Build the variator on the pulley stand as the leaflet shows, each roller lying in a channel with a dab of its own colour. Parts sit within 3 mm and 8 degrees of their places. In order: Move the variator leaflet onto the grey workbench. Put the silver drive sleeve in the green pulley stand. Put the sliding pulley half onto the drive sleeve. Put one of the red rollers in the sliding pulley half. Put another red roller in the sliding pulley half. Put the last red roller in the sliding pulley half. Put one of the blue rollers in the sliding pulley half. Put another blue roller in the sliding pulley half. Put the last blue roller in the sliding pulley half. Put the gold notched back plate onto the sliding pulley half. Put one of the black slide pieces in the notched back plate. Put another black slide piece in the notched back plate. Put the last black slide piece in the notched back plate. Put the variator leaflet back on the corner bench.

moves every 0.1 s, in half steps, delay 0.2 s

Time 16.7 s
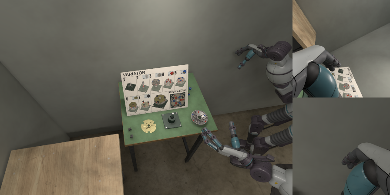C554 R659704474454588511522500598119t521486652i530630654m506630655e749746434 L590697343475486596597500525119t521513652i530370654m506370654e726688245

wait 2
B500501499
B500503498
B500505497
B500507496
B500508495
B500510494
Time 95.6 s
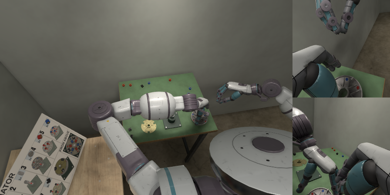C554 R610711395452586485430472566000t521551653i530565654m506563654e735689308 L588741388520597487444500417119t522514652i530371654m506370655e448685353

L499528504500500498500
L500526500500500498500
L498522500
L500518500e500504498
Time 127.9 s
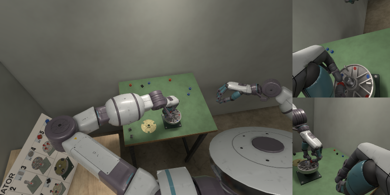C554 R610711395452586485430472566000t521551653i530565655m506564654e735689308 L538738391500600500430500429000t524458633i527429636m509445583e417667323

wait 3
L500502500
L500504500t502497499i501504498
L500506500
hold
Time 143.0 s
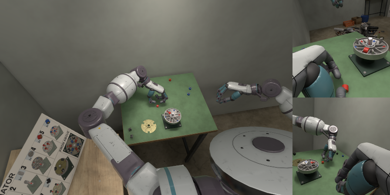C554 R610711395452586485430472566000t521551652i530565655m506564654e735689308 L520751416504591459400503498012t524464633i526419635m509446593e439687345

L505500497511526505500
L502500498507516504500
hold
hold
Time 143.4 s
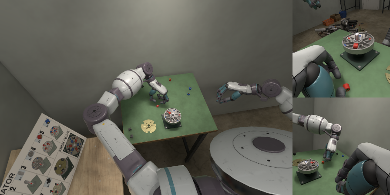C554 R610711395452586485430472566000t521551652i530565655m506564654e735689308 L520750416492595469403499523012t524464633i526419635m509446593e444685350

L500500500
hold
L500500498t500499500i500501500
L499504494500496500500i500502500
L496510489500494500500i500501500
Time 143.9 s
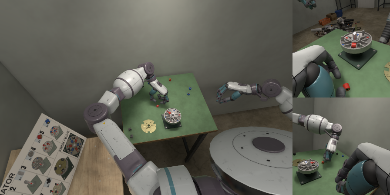C554 R610711395452586485430472566000t521551652i530565655m506564654e735689308 L521750416490595470403498526012t524464633i526419635m509446593e444684350

L496514489500492500500t500499500i500501500
L496514489500492500500
L499514494500494500500
L499514496500496500500
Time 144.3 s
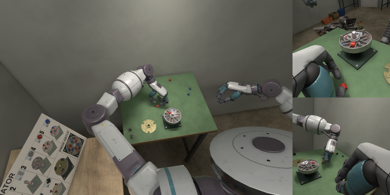C554 R610711395452586485430472566000t521551652i530565655m506564654e735689308 L520752414491595470402498522010t524463633i526420635m509446593e442685348

L498510498
L498508500
hold
L500502500
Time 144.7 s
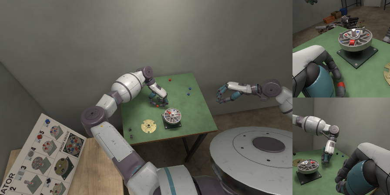C554 R610711395452586485430472566000t521551652i530565655m506564654e735689308 L520755413492595470402497519010t525463633i526421635m509446593e441686347

Ri500498500
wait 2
Ri500498499 Lt499498500i500503500
L502500502t500496500i501505500
hold
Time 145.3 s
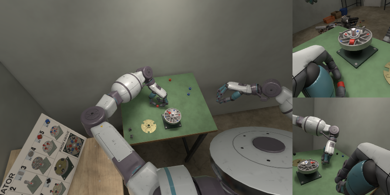C554 R610711395452586485430472566000t521551652i530565655m506564654e735689308 L520755413492595470402497519010t525463633i526421635m509446593e441687347

Lt500497500i500505500
Lt500498500i500505500
Lt500498500
Lt500497500i501505500
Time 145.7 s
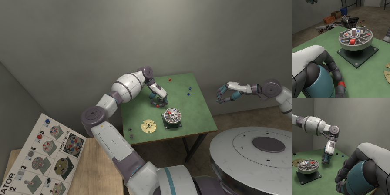C554 R610711395452586485430472566000t521551652i531565655m506564654e735689308 L520755413492595470402497519003t524459633i527426635m509446593e441687347

Lt500496500i501505500
Lt500499499i500501499m500500499
Lt500498498i500502498m500500496
hold
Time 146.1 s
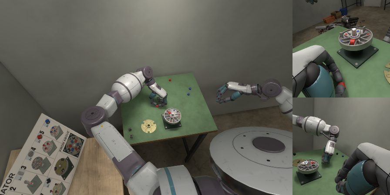C554 R610711395452586485430472566000t521551652i531565655m506564654e735689308 L520755413492595470402497519000t524458634i527430636m509446593e441687347

Lt501496499i501504499m500500496
Lm500500496
hold
Lm500500496
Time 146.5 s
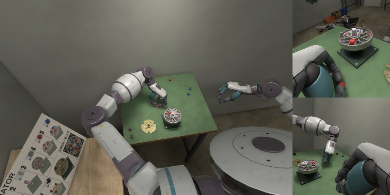C554 R610711395452586485430472566000t521551652i531565655m506564654e735689308 L520755413492595470402497519000t524458633i527430636m509446589e441687347

hold
hold
L498494498
L498488498
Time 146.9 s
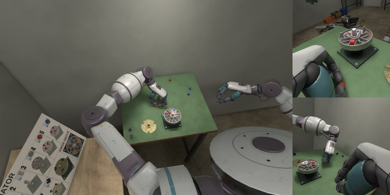C554 R610711395452586485430472566000t521551652i531565655m506564654e735689308 L520755413492595470402497519000t524458634i527430636m509446584e441687347

L497478497500500498500e492486498
L497472495498500498500e492484498
L495464493497502495500e491484496
L500458492495504493500
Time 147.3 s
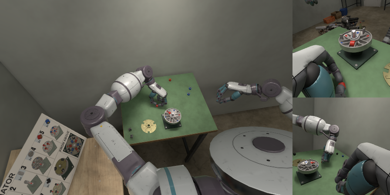C554 R610711395452586485430472566000t521551652i531565655m506564654e735689308 L520753413492595470402498519000t524458634i527430636m509446584e440686347

L500452490496504491500
L505448487494506490500
L509446479494508488500
L517444471495508487500e491490494
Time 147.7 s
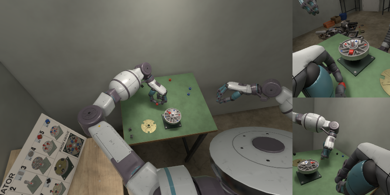C554 R610711395452586485430472566000t521551652i531565655m506564654e735689308 L520744411496595468402503521000t524458634i527430636m509446584e439683346

Rt501503500 L527450455497508487500e483490486
L536456443502508490500e478490481
L545472428508506494500e470494471
L547482420515502499500e465492465
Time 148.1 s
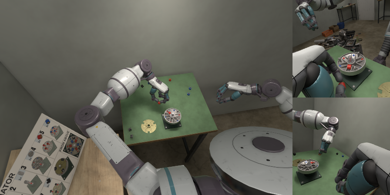C554 R610711395452586485430472566000t521551652i531565655m506564654e735689308 L523733405502594466404511526000t524458634i528430636m509446584e436681344

L550498417518498504500e467492466
L546508422519496508500e470490469
Rt501502499 L539516435519494508500e479492477
L534520450517494508500e485494484
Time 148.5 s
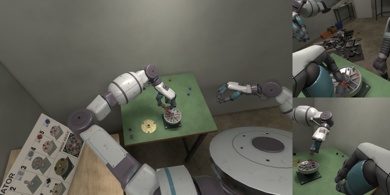C554 R610711395452586485430472566000t521551653i531565655m506564654e735689308 L532730391502597475405509530000t524458634i528430636m509446584e430679338

L526524467511496507500
L517522481505498503500
L508516492502498500500
Ri499497499
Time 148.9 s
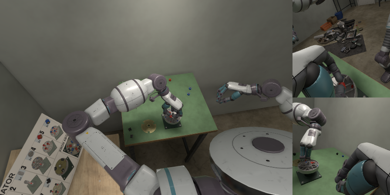C554 R610711395452586485430472566000t521551653i531565655m506564654e735689308 L539733380496599486404500527000t524458634i528430636m509446584e427678335

hold
hold
L500504502500498500500
L500510502500496500500
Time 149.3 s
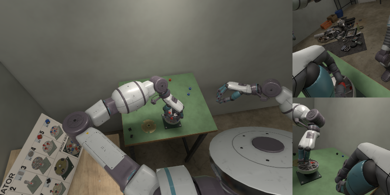C554 R610711395452586485430472566000t521551653i530565655m506564654e735689308 L540735379496599487403499526000t524458634i528430636m509446584e427679335

L500512502500496500500
Ri500498499 L500510500
L500506500
hold
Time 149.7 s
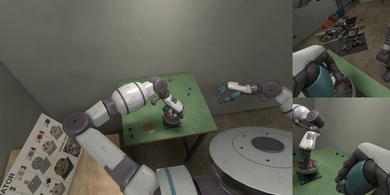C554 R610711395452586485430472566000t521551653i530565655m506564654e735689308 L540737380496599486403499524000t524458634i528430636m509446584e427679334

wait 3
L500502500500498500500
L500504500
L500506498
hold
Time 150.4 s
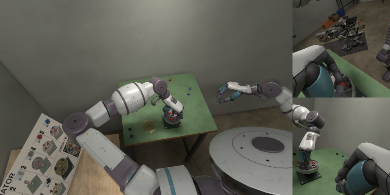C554 R610711395452586485430472566000t521551653i530565655m506564654e735689308 L540738380496599486403499524000t524458634i528430636m509446584e427680334

L500504500
L500504500
L500504500
L500502500
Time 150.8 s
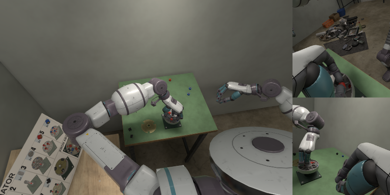C554 R610711395452586485430472566000t521551653i530565655m506564654e735689308 L540738380496599486403499523000t524458634i528430636m509446584e427680334

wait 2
Lt500498499i500502499
Lt499500500i500501500
Lt500501500i500499500
hold
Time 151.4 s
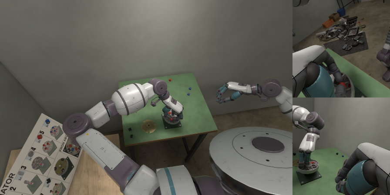C554 R610711395452586485430472566000t521551653i530565655m506564654e735689308 L540739380496599486403499523000t524458634i527430636m509446584e427680334

Lt501502500i500498500
Lt500502500i499495500m500500504
Lt500501499i499496499m500500506
Lt500499499m500500507
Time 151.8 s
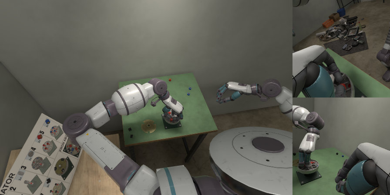C554 R610711395452586485430472566000t521551653i530565655m506564654e735689308 L540739380496599486403499523002t524459634i527429636m509446584e427680334

Lm500500505
hold
Lm500500502
L500498500
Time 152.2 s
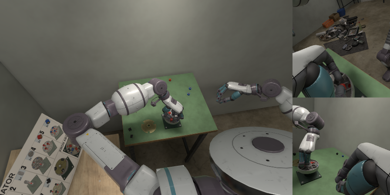C554 R610711395452586485430472566000t521551653i530565655m506564654e735689308 L540739380496599486403499523004t524460633i527425635m509446591e427680334

L500494500
L500488500
L500482500
L500476500
